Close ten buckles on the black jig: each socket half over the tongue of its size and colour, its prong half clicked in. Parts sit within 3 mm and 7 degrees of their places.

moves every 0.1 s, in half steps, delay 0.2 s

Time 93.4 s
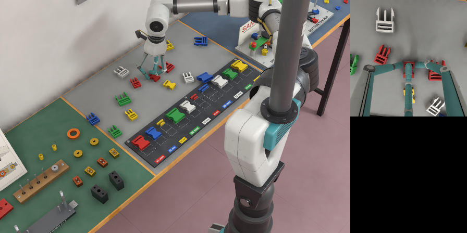C549 R470839591491599508593506537026t500480700i518512700m514492683e565756584

Rt500507496i491488495
hold
hold
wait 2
R501480496
R505462493
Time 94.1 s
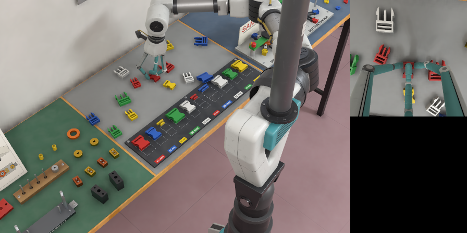C549 R470839591491599508593506537025t500479699i517511700m514492683e565756584

R523444479
R548442458500502500500
R576456438500504500500
R598474421
R610488413500504500500e599482498
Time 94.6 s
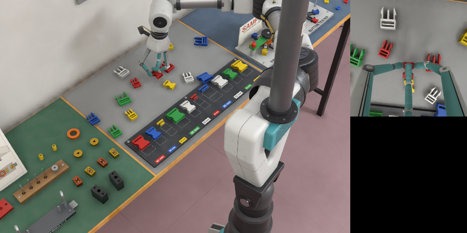C549 R475832587490599508593506537025t500479699i517511700m514492683e569753585

R614496409500504500500
R614496407498506500500
R612500409
R601502417498506498500
R587508428
